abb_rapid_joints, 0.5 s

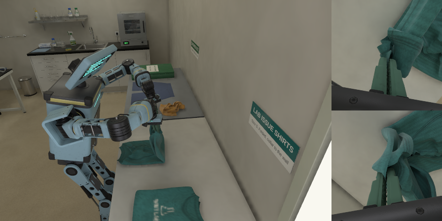R joints 118 32 -104 106 91 -72 1, 486 -105 262, 21 11 -97, -94 31 -17, 4. L joints 123 33 -109 106 -86 67 0, 490 112 272, 22 -13 -97, -93 -33 -16, 3. Torso joints 494. Base. Camera 476 -1204 1042, 6 86 -50, 100 -8 -3
T_ROB_R: MoveAbsJ [118.0,32.5,-103.6,105.7,90.7,-71.8,0.5], vmax, fine, tool0;
T_ROB_R: g_MoveTo 4.0;
T_ROB_L: MoveAbsJ [123.0,33.1,-108.6,105.8,-85.6,67.1,-0.1], vmax, fine, tool0;
T_ROB_L: g_MoveTo 3.4;
Set_torso [494.5];
Set_base [0.0,0.0,0.0];

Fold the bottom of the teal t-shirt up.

T_ROB_R: MoveAbsJ [118.0,32.4,-103.6,105.7,90.7,-72.0,0.4], vmax, fine, tool0;
T_ROB_R: g_MoveTo 0.0;
T_ROB_L: MoveAbsJ [123.1,33.1,-108.6,105.7,-85.5,67.3,-0.3], vmax, fine, tool0;
T_ROB_L: g_MoveTo 2.0;
